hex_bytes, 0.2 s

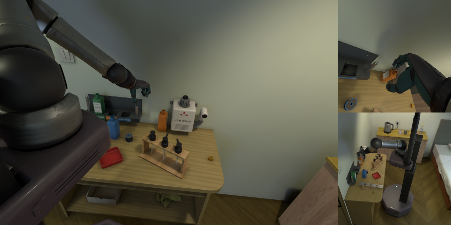R -107 443 772, 17 98 14, 45 -20 87, 60, tips 15 9 124, 24 84 125, 6 84 125, -10 40 66, -21 39 59. Base. Camera 676, 4 55 83, 100 -8 0

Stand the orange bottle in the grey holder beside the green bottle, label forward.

62A9218BF836788936611800800800800800800800800800800800800800800800800800800
